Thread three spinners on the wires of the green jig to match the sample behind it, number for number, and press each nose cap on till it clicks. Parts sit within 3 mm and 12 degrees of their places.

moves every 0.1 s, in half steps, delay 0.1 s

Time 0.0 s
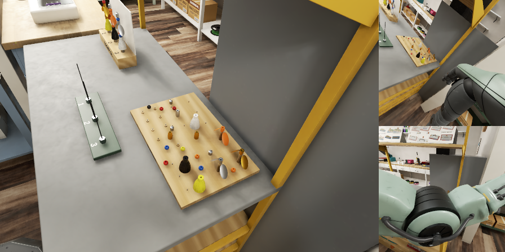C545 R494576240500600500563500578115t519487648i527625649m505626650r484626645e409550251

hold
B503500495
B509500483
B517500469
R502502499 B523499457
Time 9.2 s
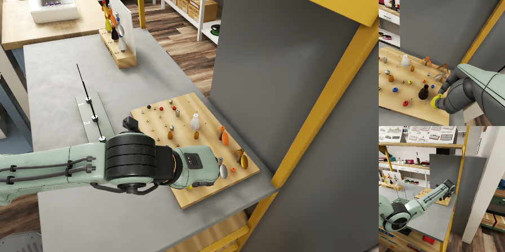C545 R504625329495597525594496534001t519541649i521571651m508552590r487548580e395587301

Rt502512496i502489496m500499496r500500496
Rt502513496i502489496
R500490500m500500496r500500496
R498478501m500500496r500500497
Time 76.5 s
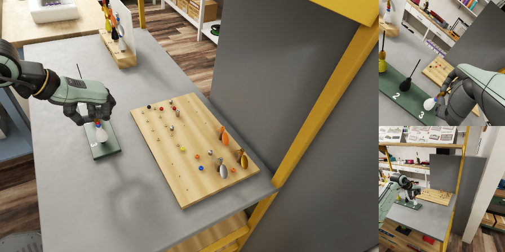C545 R441615363505600503585494552004t523539629i525570631m508554576r487552567e349600304

Rt500497500i499503500
Rt500493501i499509500m500499504r500499504
Rt500495500i499507500m500498508r500498506
Rt499499500m500498509r500499506
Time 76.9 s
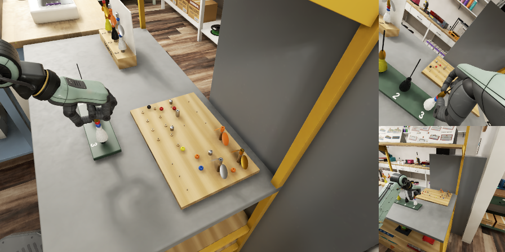C545 R441615363505600503586494552013t523533629i524577631m508553581r487550572e349600304

R500498500t499503499i499500499m499499508r500499507
R500488500m499500506r500499506
R500472500i500499500r500498505
R500450500
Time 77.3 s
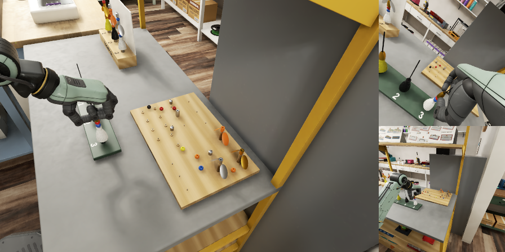C545 R441611363505600503586494551009t522536629i523577631m508552589r487548579e350600304

R500430500
R504412499500500500500m500500501
R512404498
R537416491
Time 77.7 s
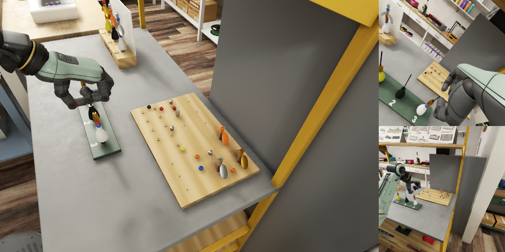C545 R442594363506600504586493551009t522536629i524577631m508552589r487548579e361598310

R564438484
R585470477501502502500
R596498473
R598514472500502500500
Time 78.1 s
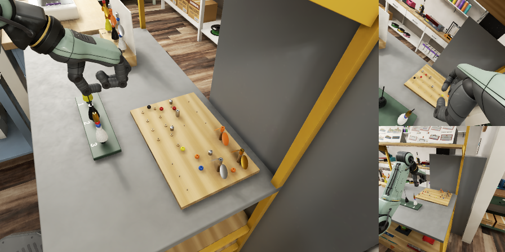C545 R462587357504600504586494551009t522536628i524577631m508552589r487548579e378594315

R599524474499502498500
R597532475499502498500
R595536475499502498500
R593538476
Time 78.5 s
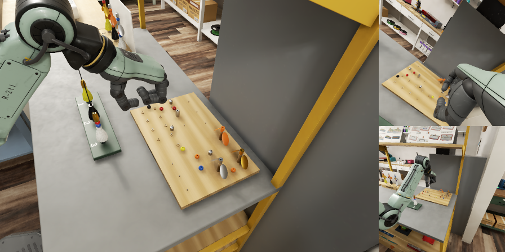C545 R480593353504600503587495550009t522536628i524577631m508552589r487548579e389589313

R593540474
R593542474501504496500
R593542476
R591544476499502498500
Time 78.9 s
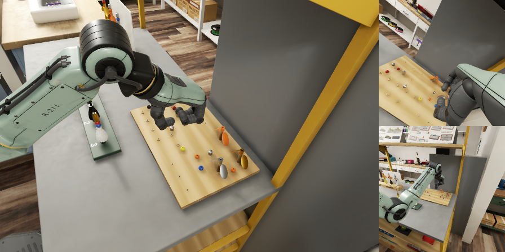C545 R501602347504600503587495549009t522536628i524577631m508552589r487548579e399584312

R589546477499502498500
R585550477
R576552480501502496500
R556552485
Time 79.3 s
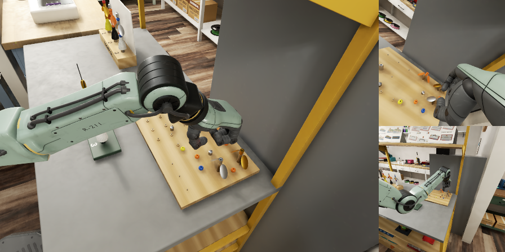C545 R520612342504600503588495548009t522536628i524577631m508552589r487548579e411576310

R535548492
R518538498
R506528500
R500514500
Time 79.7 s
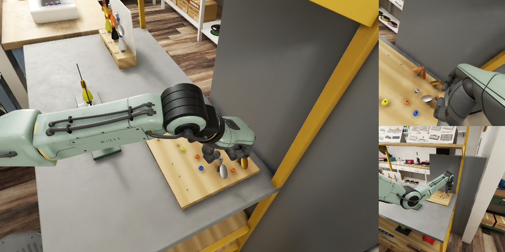C545 R525621341505600503588495548009t522536628i524577631m508552589r487548579e413573310

R498506501
hold
hold
hold
hold
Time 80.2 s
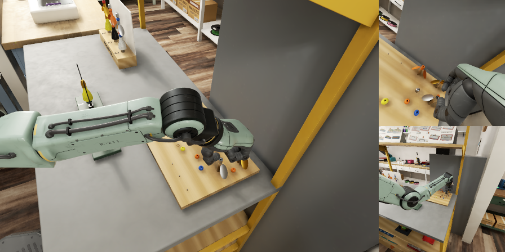C545 R525621341505600503588494547009t522536628i524577631m508552589r487548579e413574310

hold
R500508500
R498518501
R498524501
R501528502
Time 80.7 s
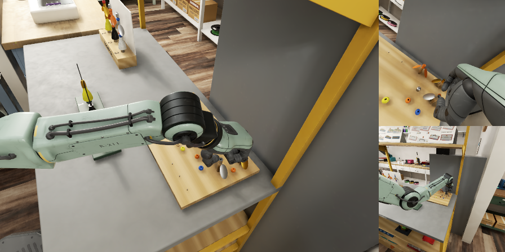C545 R525625341505600503588494547009t522536628i524577631m508552589r487548579e412574310

R500526500
R500518500t500501500i500498500
R500510500t500504500i500495500
R500504500i500495500
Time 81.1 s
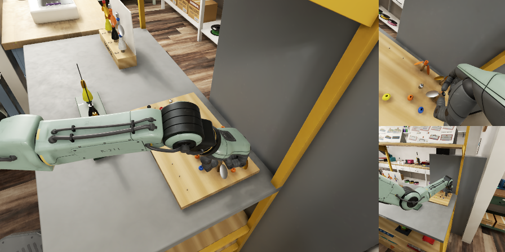C545 R525629341505600503588494547005t522538629i524574631m508552589r487548579e412574310

Ri501494500
Rt500502500i501494500
Ri501494499
Rt500498500i500499499
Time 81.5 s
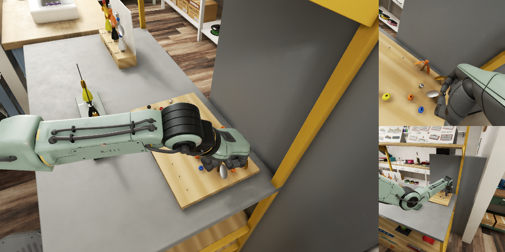C545 R525629341505600503588494547001t522540629i525568631m508552589r487548579e412574310

Rt500500499i500498498m500500499
Rt501503498i501496498m500500497r500501497
Rt501505497i501495497m500500496r500500496
Rt501505498m500500496
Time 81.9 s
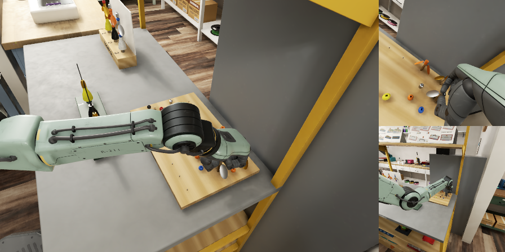C545 R525629341505600503588494547000t523540628i525567630m508552587r487549577e412574310

Rt500505499i501494498m500500496r500500497
Rm500500496r500500497
Rm500500496r500500497
Rm500500496r500501497
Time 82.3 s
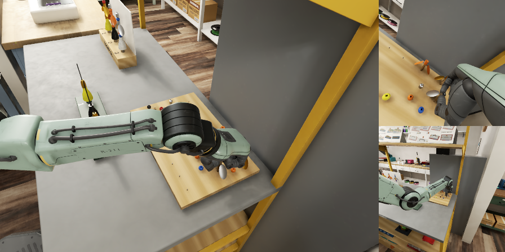C545 R525629341505600503588494547000t522541628i525567631m508552582r487548573e412574310

Rm500500496r500501497
R498498501
R498490501t501505498m500501497r500501497
R500478500
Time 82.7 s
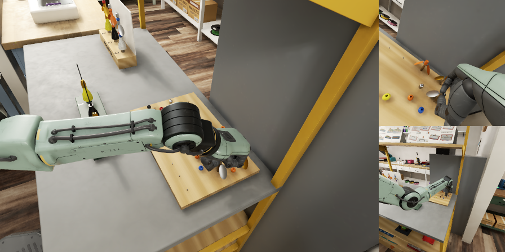C545 R525629341505600503588494547000t522541628i525567631m508552577r487550570e412574310

R500456500
R496438501i501494497m500501499r499502499
R482422504
R465414510
